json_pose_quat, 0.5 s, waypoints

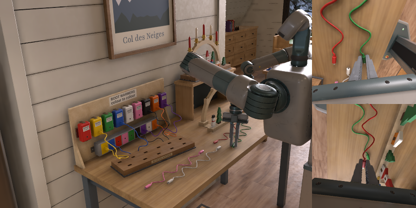R 509 -413 94, 3 -12 -99, 98 17 1, 11. L 368 -62 15, -11 23 -97, -91 -42 0, 13. Base. Camera -513 1241 784, 71 -62 -32, -67 -74 -5
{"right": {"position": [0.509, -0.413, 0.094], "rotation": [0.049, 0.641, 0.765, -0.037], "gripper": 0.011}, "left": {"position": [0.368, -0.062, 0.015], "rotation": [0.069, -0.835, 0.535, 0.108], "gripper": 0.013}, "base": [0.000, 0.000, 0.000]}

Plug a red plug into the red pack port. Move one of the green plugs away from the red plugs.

{"right": {"gripper": 0.000}, "left": {"position": [0.371, -0.061, 0.034], "rotation": [0.076, -0.829, 0.542, 0.116], "gripper": 0.026}, "base": [0.000, 0.000, -0.001]}
